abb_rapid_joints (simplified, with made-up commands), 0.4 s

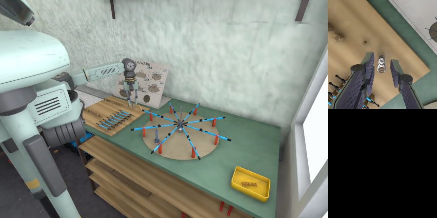R joints -66 94 84 94 86 95 107, 737 179 57, 1 0 -100, 71 -71 0, 28. Torso joints 597. Base. Camera 25 -530 562, 73 48 -50, 54 -84 -1
MoveAbsJ [-66.4,94.4,84.3,93.7,85.5,95.1,107.2], v10, fine, tool0;
g_MoveTo 27.6;
Set_torso [597.2];
Set_base [0.0,0.0,0.0];

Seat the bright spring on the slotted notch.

MoveAbsJ [-66.4,93.7,85.0,93.9,86.2,94.6,107.1], v30, fine, tool0;
g_MoveTo 0.0;
Set_base [-0.1,0.0,0.0];
